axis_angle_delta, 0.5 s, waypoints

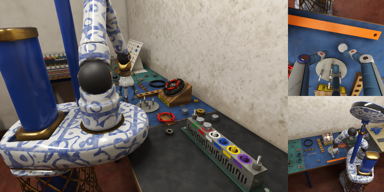R 119 374 77, 1 -2 -100, 2 100 -2, 45, tips 0 -31 147, 26 15 147, -26 15 146. Base. Camera 216 -542 509, 0 91 -41, 100 -2 -4

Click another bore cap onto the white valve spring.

position: -1.9 1.1 -0.7; rotation: 0.97 0.24 0.00 0.5; gripper: 4.4; thumb: 0.0 0.0 0.0; index: 0.0 0.0 0.0; middle: 0.0 0.0 0.0
base: 0.0 0.0 0.0
